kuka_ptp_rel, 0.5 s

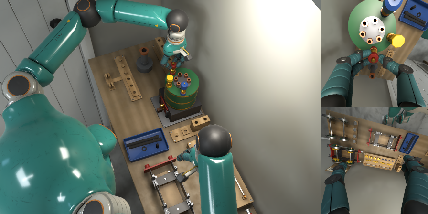R joints 126 98 -73 120 128 -109 -34, 295 -302 405, 1 -1 -100, 0 100 -1, 126, tips 0 -75 146, 12 74 147, -12 74 147. L joints 106 46 -76 76 -79 95 -129, 541 116 248, 0 1 -100, -100 3 0, 14, tips 0 16 145, 12 -15 146, -12 -15 147. Torso joints 472. Base. Camera 30 -445 1277, 31 38 -87, 80 -61 2

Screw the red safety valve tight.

L: GRIP(28.7)
L: SET_thumb({thumb_x 0.0, thumb_y 28.8, thumb_z 10.9})
L: SET_index({index_x 0.0, index_y -24.6, index_z 7.1})
L: SET_middle({middle_x 0.0, middle_y -25.9, middle_z 7.4})
